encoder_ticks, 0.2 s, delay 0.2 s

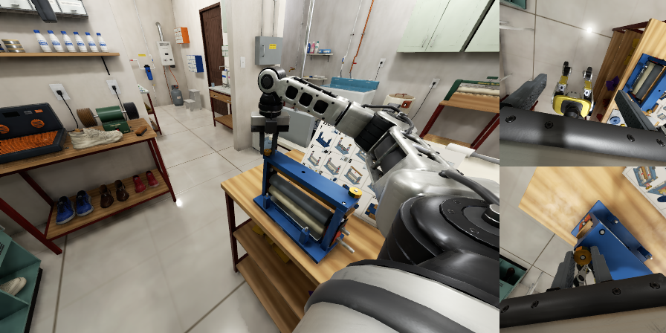R joints 82 68 -65 89 87 -108 59, 444 -416 226, 0 0 -100, -63 -77 0, 26. L joints 151 -5 -127 42 -22 114 -139, 403 15 531, 0 0 -100, 0 -100 0, 110. Torso joints 463. Base. Head -40 34. Camera 108 -57 494, 63 -53 -56, -64 -77 0
2983,2819,1312,3059,3032,818,2723,26,3762,1988,604,2529,1797,3339,469,110,463,0,0,2048,1593,2439

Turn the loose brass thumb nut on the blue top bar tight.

2972,2817,1327,3058,3028,814,3317,18,3761,1988,604,2528,1797,3340,469,110,463,0,0,2048,1594,2439
